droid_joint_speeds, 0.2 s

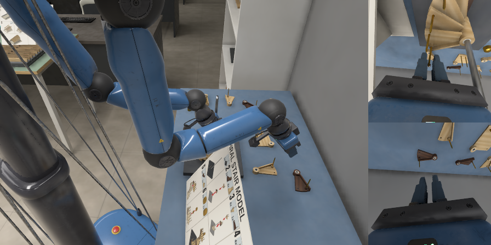R joints 35 -2 105 -1 -72 1, 456 -482 931, 42 -31 -85, 59 81 0, 16. L joints -52 19 67 9 -57 -18, 411 -258 866, 20 -46 -87, 92 39 0, 16. Torso joints 786. Base. Camera -225 -547 1544, 62 46 -64, 59 -81 -2

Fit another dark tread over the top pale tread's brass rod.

[-0.07, 0.20, -0.58, -0.39, 0.31, 0.69, 0.83, 0.00, -0.04, 0.43, -0.03, -0.39, 0.07, 0.83, 0.000, 0.000, 0.000, 0.00]
